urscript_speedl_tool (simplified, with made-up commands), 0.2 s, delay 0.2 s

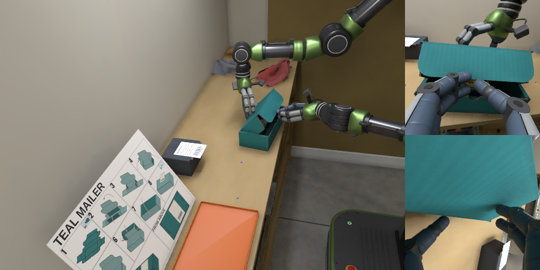R 113 722 1152, 7 69 -72, 6 -73 -68, 69, tips 0 -44 145, 12 43 147, -12 42 146. L 232 698 1096, -85 28 44, 46 0 89, 3, tips 0 11 145, 12 -10 146, -12 -10 147. Base. Camera 1674, -6 58 82, 100 10 0

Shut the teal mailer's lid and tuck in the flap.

right: speedl(in_tool([0.000, 0.000, 0.000, -0.01, 0.02, -0.01]), a=5)
right: rq_move(115)
right: set_thumb([0.000, 0.000, 0.000])
right: set_index([0.000, 0.000, 0.000])
right: set_middle([0.000, 0.000, 0.000])
left: speedl(in_tool([-0.015, -0.001, 0.039, 0.00, 0.00, 0.00]), a=5)
left: rq_move(246)
left: set_thumb([0.000, 0.000, 0.000])
left: set_index([0.000, 0.000, 0.000])
left: set_middle([0.000, 0.000, 0.000])
set_base([0.000, 0.000, 0.00])
